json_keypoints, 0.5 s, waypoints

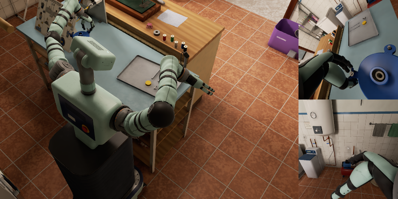R 369 -392 480, 68 -20 -71, -26 -96 2, 81, tips 13 -10 103, 18 89 104, 3 90 105. L 498 552 244, -12 13 -99, -65 74 17, 26, tips 12 -21 104, 20 -60 106, 6 -58 105. Base. Camera -447 -715 1438, 49 38 -79, 63 -78 1
{"right": {"points": [287.7, -368.2, 564.9, 382.2, -343.5, 479.0, 355.6, -440.5, 480.7], "thumb": [12.6, -10.3, 103.3], "index": [17.8, 89.0, 104.3], "middle": [3.4, 89.7, 105.3]}, "left": {"points": [512.1, 537.1, 362.7, 483.4, 569.2, 248.4, 513.2, 535.4, 240.5], "thumb": [12.5, -20.6, 104.4], "index": [20.5, -59.9, 105.6], "middle": [5.8, -57.9, 105.4]}, "base": [0.0, 0.0, 0.000]}

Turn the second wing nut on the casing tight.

{"right": {"points": [287.6, -367.9, 565.0, 382.2, -343.2, 479.1, 355.5, -440.2, 480.8]}, "left": {"points": [520.4, 556.5, 377.2, 477.8, 551.5, 263.0, 521.2, 556.6, 255.2], "thumb": [12.5, -20.7, 104.4], "index": [19.9, -57.2, 105.1]}, "base": [0.0, 0.1, 0.000]}
